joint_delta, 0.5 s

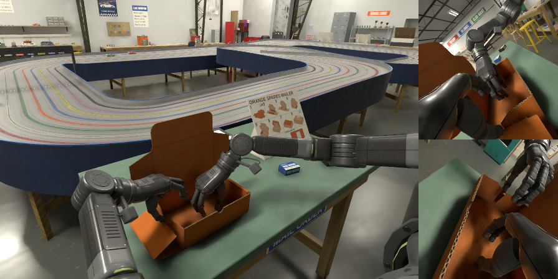R joints 63 24 -67 75 85 -59 -39, 530 -28 18, 2 4 -100, 21 98 4, 35, tips 15 21 124, 24 72 126, 6 72 125, -10 40 66, -22 39 60. L joints 48 19 -22 66 91 -86 -70, 542 96 84, 1 -44 -90, -3 90 -44, 67, tips 16 -6 125, 24 -89 125, 6 -88 125, -9 -40 66, -22 -39 59. Torso joints 277. Base. Camera 64 376 534, 69 -59 -42, -65 -76 1

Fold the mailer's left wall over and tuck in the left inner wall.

R486499501491505512481485t499505500i500500500m501500501r500500501l500500500 L512487495471506489471498t498499500i500499500m501500500r500500501l500500500 B500500500
